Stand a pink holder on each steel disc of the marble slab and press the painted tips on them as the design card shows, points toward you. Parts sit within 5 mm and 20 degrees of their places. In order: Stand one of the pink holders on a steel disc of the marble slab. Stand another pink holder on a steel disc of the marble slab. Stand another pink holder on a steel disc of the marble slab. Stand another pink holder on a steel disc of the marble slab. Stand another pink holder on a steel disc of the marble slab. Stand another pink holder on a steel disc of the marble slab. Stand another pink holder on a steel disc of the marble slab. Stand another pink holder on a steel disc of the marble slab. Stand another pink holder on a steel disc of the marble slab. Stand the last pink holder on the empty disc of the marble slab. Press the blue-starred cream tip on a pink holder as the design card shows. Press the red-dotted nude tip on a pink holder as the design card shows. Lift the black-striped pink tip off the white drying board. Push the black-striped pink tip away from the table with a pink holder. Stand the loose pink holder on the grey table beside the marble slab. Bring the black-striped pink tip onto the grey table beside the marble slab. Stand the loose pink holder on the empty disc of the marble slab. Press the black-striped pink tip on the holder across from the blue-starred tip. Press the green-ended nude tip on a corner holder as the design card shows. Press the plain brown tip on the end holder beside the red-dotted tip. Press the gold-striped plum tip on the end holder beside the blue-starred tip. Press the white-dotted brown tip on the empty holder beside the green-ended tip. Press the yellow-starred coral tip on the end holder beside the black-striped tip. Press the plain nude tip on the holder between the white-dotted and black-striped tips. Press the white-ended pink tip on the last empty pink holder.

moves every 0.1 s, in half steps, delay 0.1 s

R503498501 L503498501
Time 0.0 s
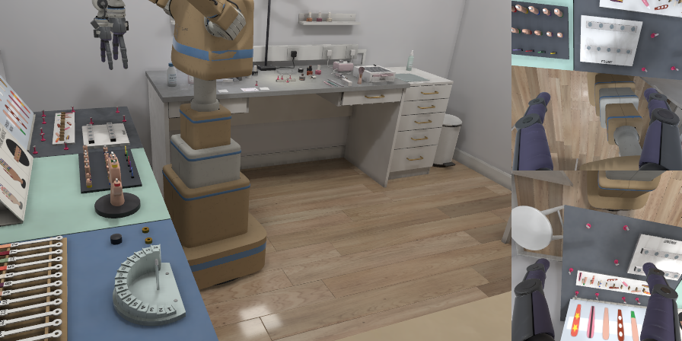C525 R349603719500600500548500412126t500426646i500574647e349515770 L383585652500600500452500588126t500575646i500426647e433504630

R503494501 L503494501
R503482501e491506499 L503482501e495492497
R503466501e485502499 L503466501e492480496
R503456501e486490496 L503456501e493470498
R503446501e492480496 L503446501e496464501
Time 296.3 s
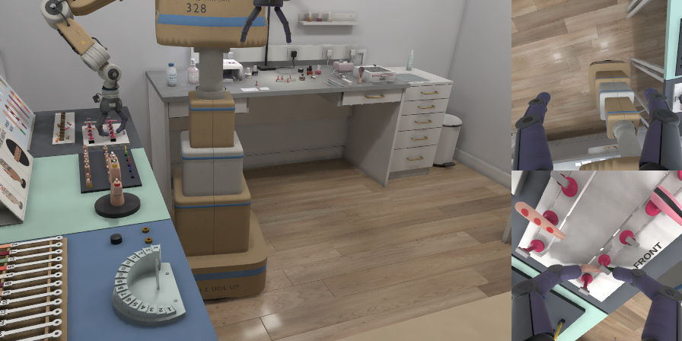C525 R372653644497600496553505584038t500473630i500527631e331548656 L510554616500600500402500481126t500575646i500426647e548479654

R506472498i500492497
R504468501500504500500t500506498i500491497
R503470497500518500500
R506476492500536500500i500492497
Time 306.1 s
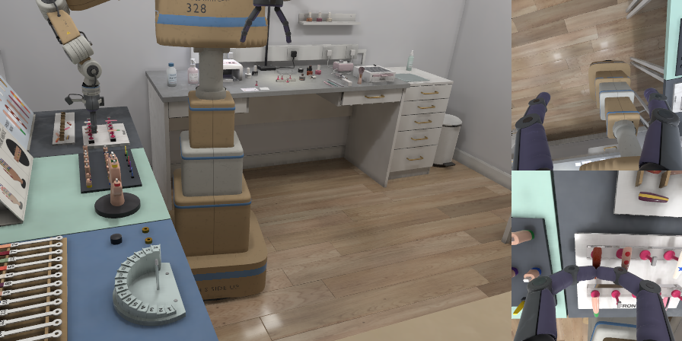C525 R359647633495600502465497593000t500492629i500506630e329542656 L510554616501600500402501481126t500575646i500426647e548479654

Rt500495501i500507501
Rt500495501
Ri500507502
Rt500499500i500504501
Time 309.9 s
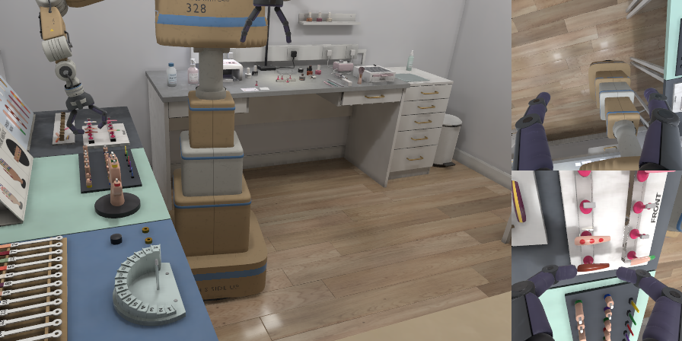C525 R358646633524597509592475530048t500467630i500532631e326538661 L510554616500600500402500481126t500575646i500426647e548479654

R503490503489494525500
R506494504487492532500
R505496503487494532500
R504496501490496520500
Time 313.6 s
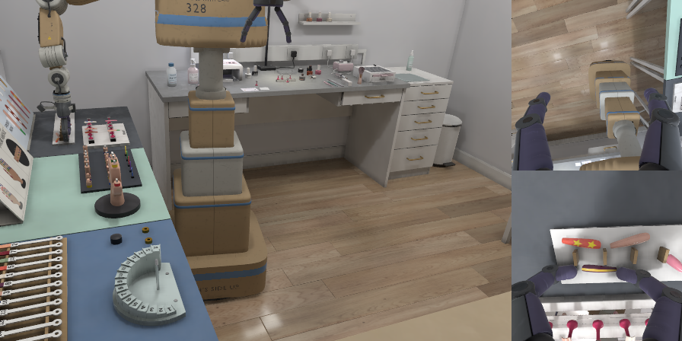C525 R331659643500600500472500596048t500468630i500532630e324538666 L510554616500600500402500481126t500575646i500426647e548479654

R503498497t500508499i500486496
R503498497t500513496i500479492
R501498497t500513495i500482493
Rt500509497i500487496
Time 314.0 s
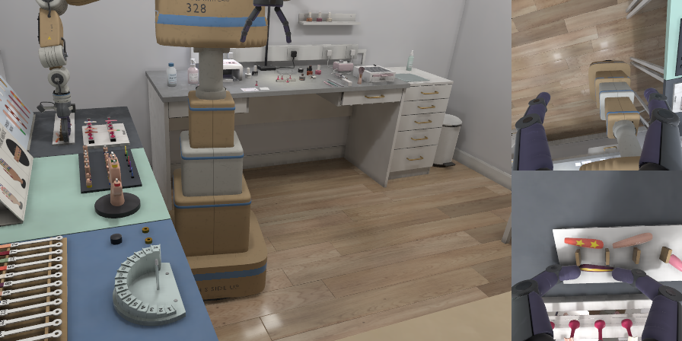C525 R331658642500600500472500596038t500472629i500527629e324538666 L510554616500600500402500481126t500575646i500426647e548479654

R502498499t500508498
R503494501t500507498
R503486503498502501500
R506470511498516501500t500506498i500488496
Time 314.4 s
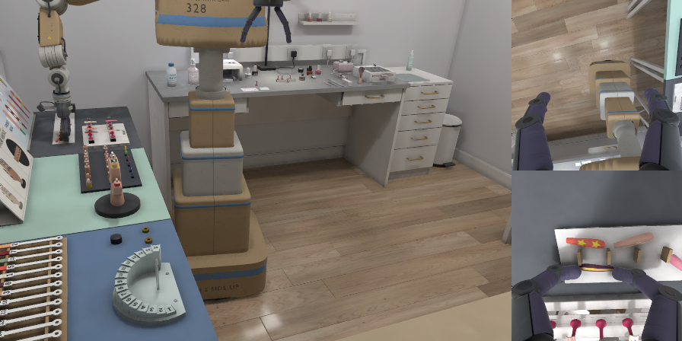C525 R331658642500600500472500596037t500472630i500526630e324538665 L510554616501600500402501481126t500575646i500426647e548479654

R511454521500534500500t500505498i500490497
R518450536500556500500i500492497
R525454549498576501500t500504498i500493497
R529462554498586501500t500503499i500494498
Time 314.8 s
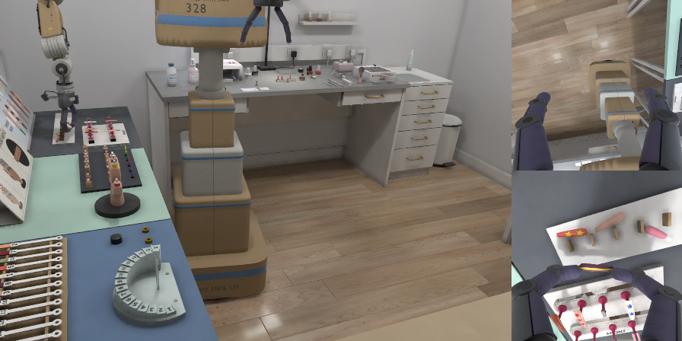C525 R334649647499600499503501600037t500472630i500526630e321530668 L510554616500600500402500481126t500575646i500426647e548479654

R528468552497588499500i500495498
R529472554499590498500t500502499
R527478554500586500500i500496498
R528488552498584501500
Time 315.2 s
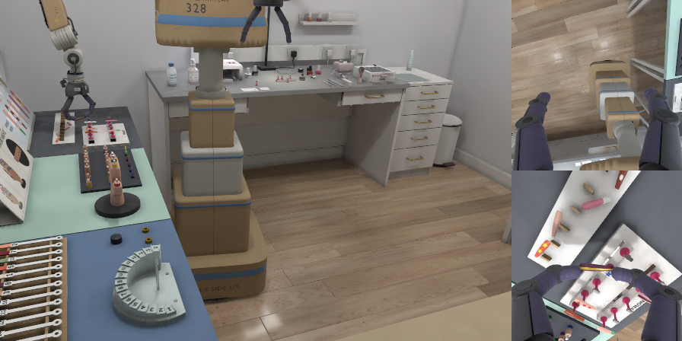C525 R340643658499600499563502578037t500472630i500526630e320522671 L510554616500600500402501481126t500575646i500426647e548479654

R524496547498574501500
R518508534500554500500
R511516521499532498500
R506512511500516500500
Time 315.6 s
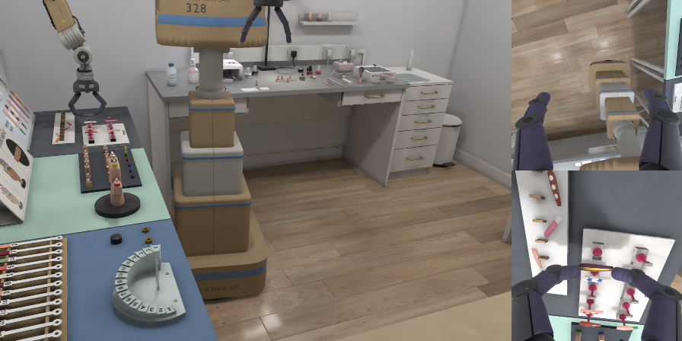C525 R344644666498600499592503540037t500472630i500526630e320522671 L510554616500600500402500481126t500575646i500426647e548479654

hold
hold
hold
R500502506497498499500
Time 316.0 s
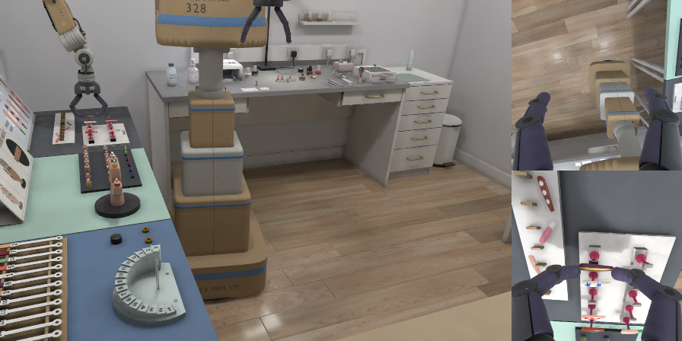C525 R344645667497600499593503536037t500472630i500526630e320524671 L510554616500600500402500481126t500575646i500426647e548479654

R499508509497496499500
R501508508
R502504506t500502499i500497499
R501502504t500501500i500499500
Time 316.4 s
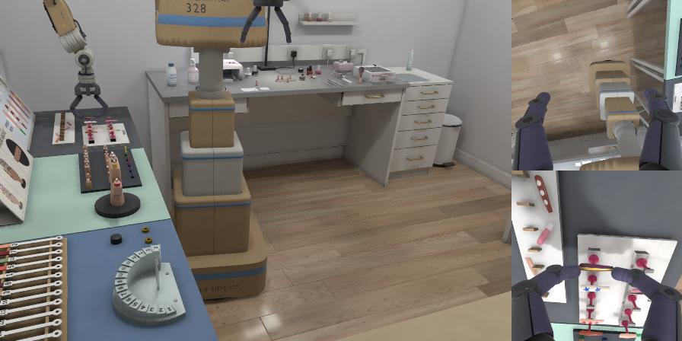C525 R344647668498600498593502538037t500472630i500526630e320525671 L510554616500600500402500481126t500575646i500426647e548479654

Rt500499500i500501500
Rt500496500i500503500
Rt500495500i500505500
Ri500505500
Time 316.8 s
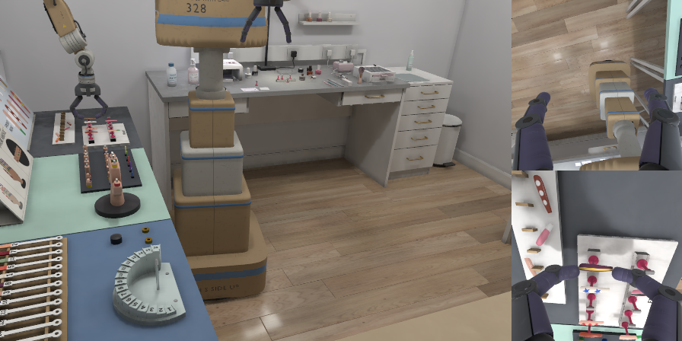C525 R344647668498600498593503538041t500469630i500527630e320526671 L510554616500600500402500481126t500575646i500426647e548479654

hold
Ri500502501
R503494501t500501500
R503488501t500501500
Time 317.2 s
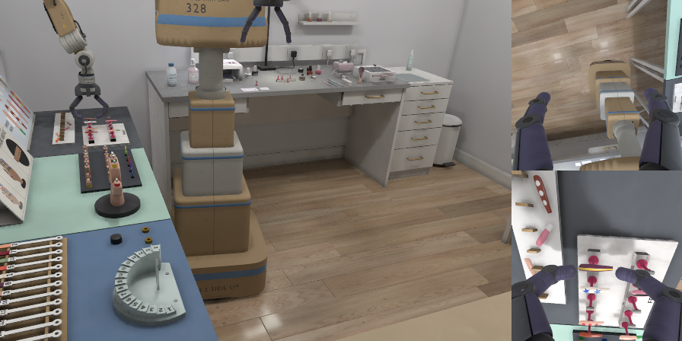C525 R344647668498600498593502538048t500467630i500531630e320526672 L510554616500600500402500481126t500575646i500426647e548479654

R501482502
R501486502
R501492502
hold
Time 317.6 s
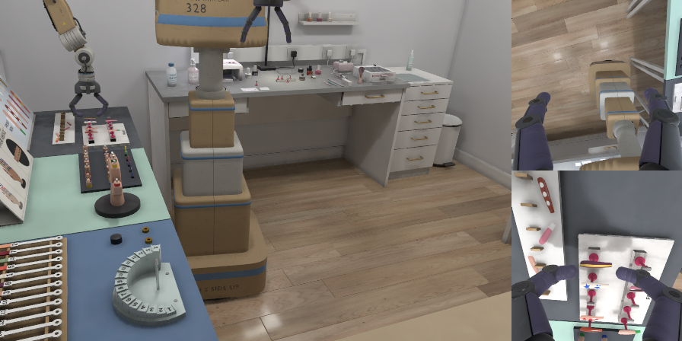C525 R344645668498600498593503538048t500467630i500532631e320524672 L510554616500600500402500481126t500575646i500426647e548479654

hold
R486496496
R472498491501502497500
R465500489
R465502489503502497500
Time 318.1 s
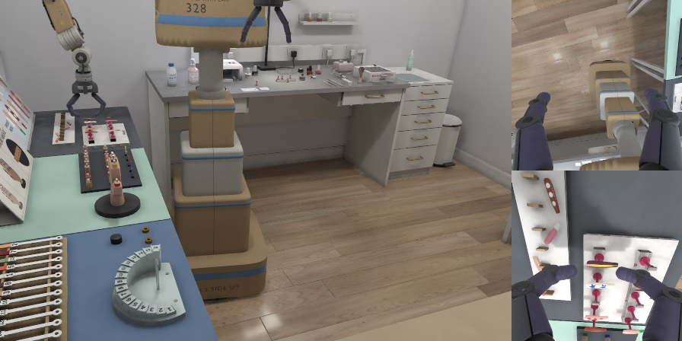C525 R341645666499600499593502537048t500467630i500532631e320523672 L510554616500600500402500481126t500575646i500426647e548479654

R477506493
R491508499
R501500502
R497490505t500505500i500494501
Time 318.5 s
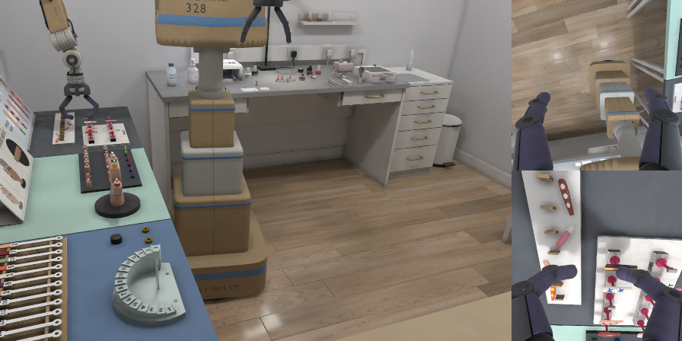C525 R336647665501600500593499537047t500467630i500531630e320523671 L510554616500600500402500481126t500575646i500426647e548479654

R486486515t500511500i500488500
R470486529500498500500i500488500
R448500547500494500500t500512500i500489500
R434516560498492501500t500502498i500494497
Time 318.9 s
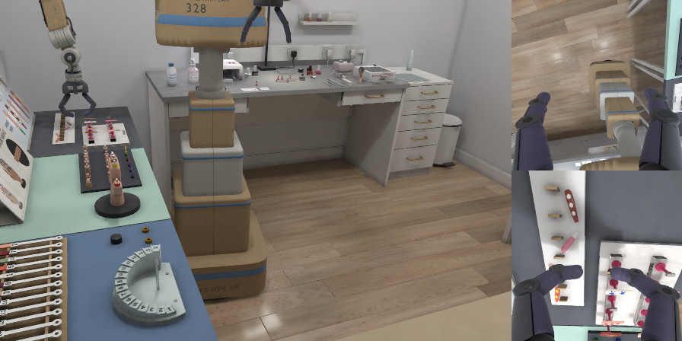C525 R333645668500600500593500537029t500476630i500522631e319520672 L510554616500600500402500481126t500575646i500426647e548479654

R436532560498492501500t500499500i500496500
R443538551t500499500
R467536532500496500500t500502501
R485528518t500505500
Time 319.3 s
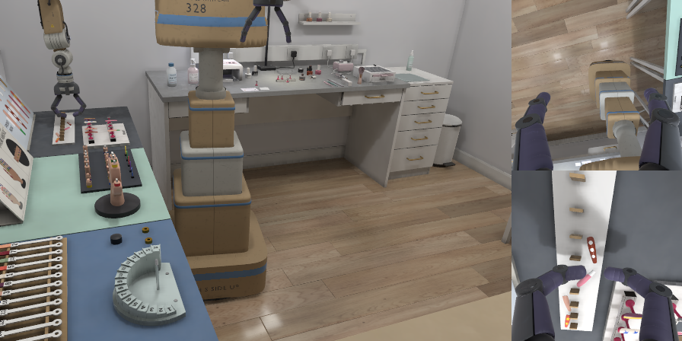C525 R319651679500600500591500542021t500479630i500516630e319525673 L510554616500600500402500481126t500575646i500426647e548479654

R496514508t500506498i500491496
R499504504t500510494i500483490
Rt500501499i500497499
Rt500498502i500507503
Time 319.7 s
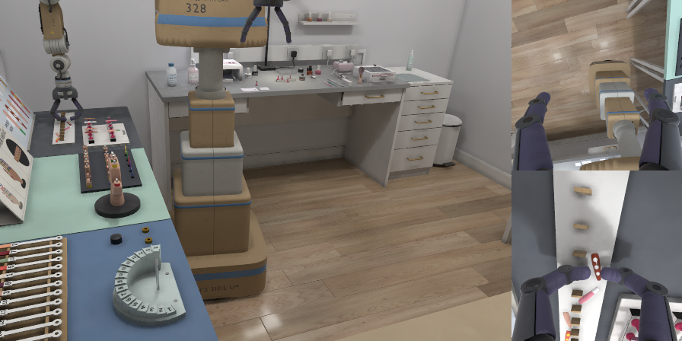C525 R317656681501600500590499543006t500486628i500509627e320530674 L510554616500600500402500481126t500575646i500426647e548479654

Ri500511506
R501506502
R501514502501502502500
R501512502
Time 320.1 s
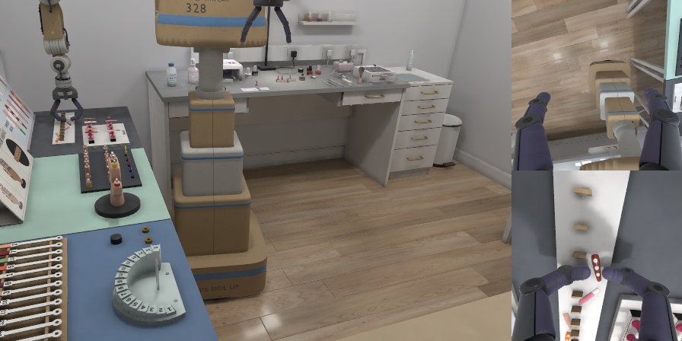C525 R317657681500600500590500543014t500484630i500515630e320530674 L510554616500600500402500481126t500575646i500426647e548479654

R501506502498502501500t500506500i500495500
hold
hold
Rt500503500i500495500
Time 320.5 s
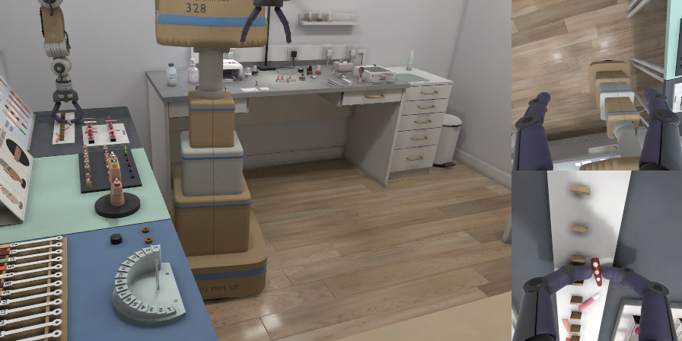C525 R317659681500600500591500541008t500488630i500513631e320532674 L510554616500600500402500481126t500575646i500426647e548479654

Rt500498500i500499500
Rt500500499i500497498
Ri500496498
R501498502500504500500t500502499i500496498
